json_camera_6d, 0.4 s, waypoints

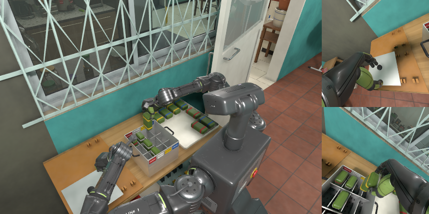R -75 45 1273, -12 76 64, -62 -56 55, 33, tips 14 14 124, 15 79 125, 6 45 63, -10 43 56, -22 42 51. L -234 285 1042, -1 78 63, 88 30 -36, 50, tips 15 -14 124, 24 -79 125, 7 -79 125, -10 -40 66, -22 -39 60. Base. Camera 1089, -1 -78 -62
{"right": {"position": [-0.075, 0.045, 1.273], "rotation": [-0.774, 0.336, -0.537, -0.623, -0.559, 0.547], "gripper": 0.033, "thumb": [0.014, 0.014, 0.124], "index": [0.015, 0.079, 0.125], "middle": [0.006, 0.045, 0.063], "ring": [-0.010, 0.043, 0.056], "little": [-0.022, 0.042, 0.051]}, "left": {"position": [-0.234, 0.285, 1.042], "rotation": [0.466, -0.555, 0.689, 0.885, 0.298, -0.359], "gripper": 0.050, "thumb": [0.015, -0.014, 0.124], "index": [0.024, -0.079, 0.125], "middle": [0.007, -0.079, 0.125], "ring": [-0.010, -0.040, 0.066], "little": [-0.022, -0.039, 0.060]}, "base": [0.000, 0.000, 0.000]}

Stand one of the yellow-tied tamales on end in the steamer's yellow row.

{"right": {"position": [-0.075, 0.096, 1.310], "rotation": [-0.774, 0.299, -0.558, -0.613, -0.575, 0.542], "gripper": 0.017, "thumb": [0.014, 0.022, 0.123], "index": [0.016, 0.071, 0.124], "middle": [0.006, 0.044, 0.063], "ring": [-0.010, 0.042, 0.056], "little": [-0.022, 0.042, 0.051]}, "left": {"position": [-0.234, 0.285, 1.042], "rotation": [0.466, -0.555, 0.689, 0.885, 0.298, -0.358], "gripper": 0.050, "thumb": [0.015, -0.014, 0.124], "index": [0.024, -0.079, 0.125], "middle": [0.007, -0.079, 0.125], "ring": [-0.010, -0.040, 0.066], "little": [-0.021, -0.039, 0.059]}, "base": [0.000, 0.000, 0.000]}
